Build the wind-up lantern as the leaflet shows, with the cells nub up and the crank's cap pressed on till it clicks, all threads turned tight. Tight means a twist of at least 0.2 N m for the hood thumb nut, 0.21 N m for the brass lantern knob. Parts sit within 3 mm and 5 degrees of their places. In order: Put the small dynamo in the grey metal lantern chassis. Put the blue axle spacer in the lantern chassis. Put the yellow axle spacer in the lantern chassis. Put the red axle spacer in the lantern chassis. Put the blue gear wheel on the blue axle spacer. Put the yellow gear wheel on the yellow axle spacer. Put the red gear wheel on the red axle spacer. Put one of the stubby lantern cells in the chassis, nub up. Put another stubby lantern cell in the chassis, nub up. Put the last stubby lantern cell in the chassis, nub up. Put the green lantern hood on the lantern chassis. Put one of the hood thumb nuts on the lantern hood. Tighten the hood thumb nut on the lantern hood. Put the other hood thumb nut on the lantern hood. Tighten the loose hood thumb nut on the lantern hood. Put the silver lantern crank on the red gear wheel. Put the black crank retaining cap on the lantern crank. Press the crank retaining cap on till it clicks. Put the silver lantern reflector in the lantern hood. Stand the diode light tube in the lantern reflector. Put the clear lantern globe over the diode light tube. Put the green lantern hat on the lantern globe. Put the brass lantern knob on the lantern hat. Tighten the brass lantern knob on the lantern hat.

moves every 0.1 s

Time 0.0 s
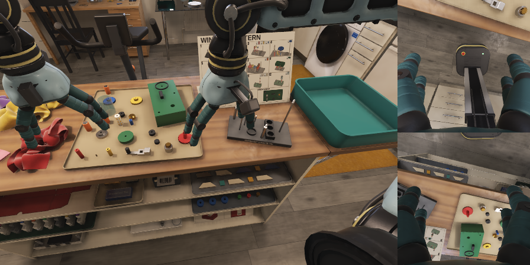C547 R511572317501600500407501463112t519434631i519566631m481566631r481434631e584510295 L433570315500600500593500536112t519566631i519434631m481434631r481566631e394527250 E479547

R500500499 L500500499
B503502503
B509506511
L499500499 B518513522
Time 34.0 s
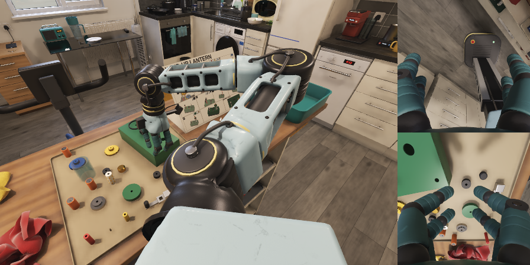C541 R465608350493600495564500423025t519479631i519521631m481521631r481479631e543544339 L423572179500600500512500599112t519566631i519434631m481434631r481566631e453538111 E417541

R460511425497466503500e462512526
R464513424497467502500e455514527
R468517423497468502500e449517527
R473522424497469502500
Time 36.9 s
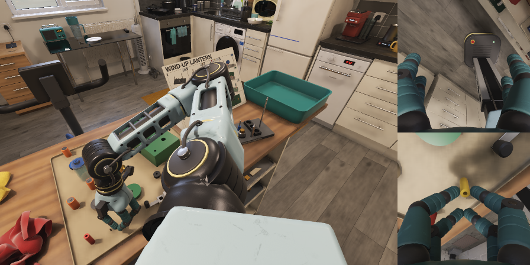C541 R446632305497599485598500478012t519488631i519516631m481507631r481493631e509556354 L423572179500600500512500599112t519566631i519434631m481434631r481566631e453538111 E417541

Rt500505498i500490496m500492496r500507496
Rt500504500i500495500m500497500r500503500
Rt500501499i500498499m500497499r500503499
Rt500505498i500493497m500491496r500509496
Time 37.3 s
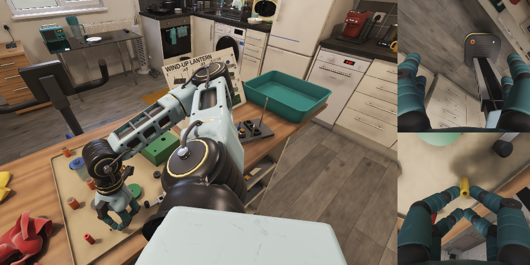C541 R446632305497599485598500478009t518489631i519514631m481506631r481493631e509556354 L423572179500600500512500599112t519566631i519434631m481434631r481566631e453538111 E417541

Rt500509496i500486494m500485492r500515492
Rt500509496i500485494m500485492r500515492
Rt500509496m500485492
hold
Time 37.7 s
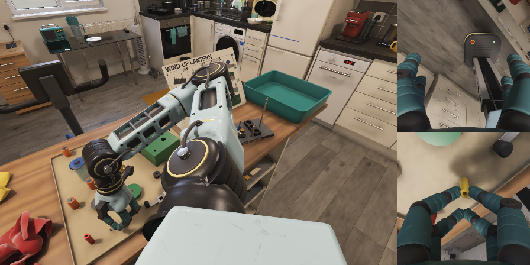C541 R446632305497599485598500478007t518490630i519513630m481505630r481494630e509556354 L423572179500600500512500599112t519566631i519434631m481434631r481566631e453538111 E417541

hold
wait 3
R501487501
R501473504500502500500
R499460517500508500500
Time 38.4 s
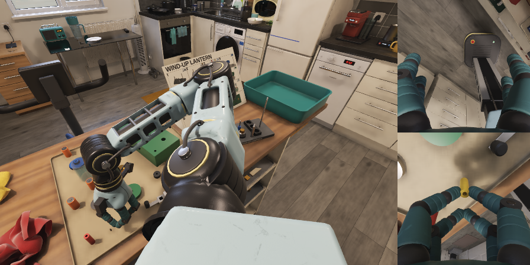C541 R446629306497599485598500478007t518490630i519513630m481505630r481494630e510555354 L423572179500600500512500599112t519566631i519434631m481434631r481566631e453538111 E417541

R498455533500515500500
R498458552500524500500
R500463566500532500500e537488489
R504470576500538499500e538490488
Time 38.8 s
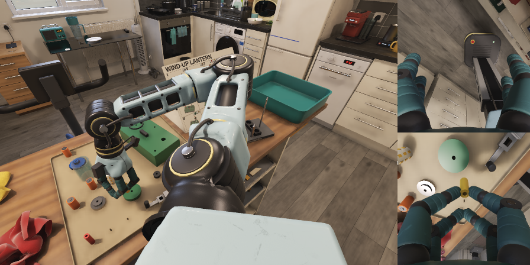C541 R445614322493599487588500453007t518490630i519513630m481505630r481494630e520550351 L423572179500600500512500599112t519566631i519434631m481434631r481566631e453538111 E417541

R509475579500542499500e536491487
R515480581500545500500e532491486
R520484581500547500500e529491486
R527487580501549500500e526493486
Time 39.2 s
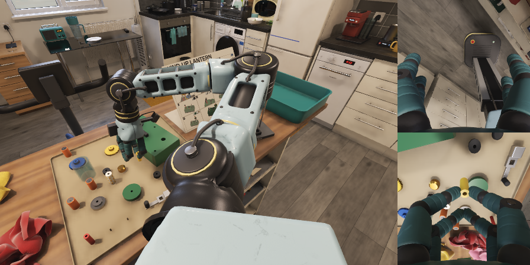C541 R449608348487599491556499417007t518490630i519513630m481505630r481494630e531547347 L423572179500600500512500599112t519566631i519434631m481434631r481566631e453538111 E417541

R532489578501550500500
R539491576501550499500
R545493573501551499500
R551495569501551499500
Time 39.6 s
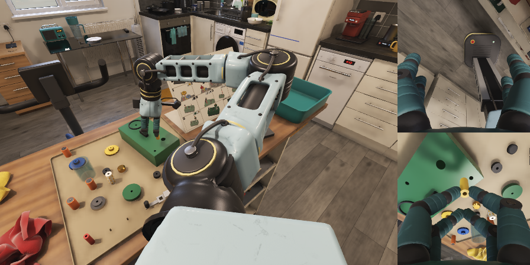C541 R461605372485599498504499400007t518490630i519513630m481505630r481494630e538545342 L423572179500600500512500599112t519566631i519434631m481434631r481566631e453538111 E417541

R556496564501552500500e518493486
R561497560501552500500e518494485
R566499555501551499500e517494485
R571500549501550499500e516494485
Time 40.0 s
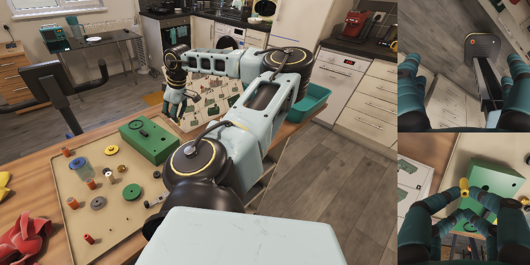C541 R480605391486599506450499413007t518490630i519513630m481505630r481494630e544542338 L423572179500600500512500599112t519566631i519434631m481434631r481566631e453538111 E417541

R574501544501549499500e515493485
R577502538501549499500e515495485
R580503532501547499500
R582505526501546499500
